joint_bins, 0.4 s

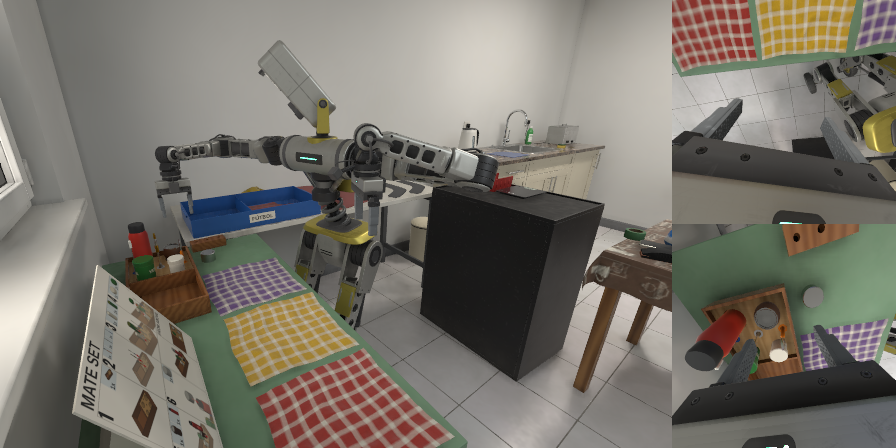R joints 65 87 -64 106 -87 88 129, 371 -426 213, 4 9 -100, -94 35 -1, 80. L joints 96 91 -70 139 110 -107 11, 250 320 306, 0 0 -100, -64 -77 -1, 110. Torso joints 424. Base. Camera 902 746 592, -73 -58 -35, -62 78 -1

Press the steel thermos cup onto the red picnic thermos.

101 145 107 171 102 91 156 185 128 128 128 128 128 128 128 255 128 128 128 128
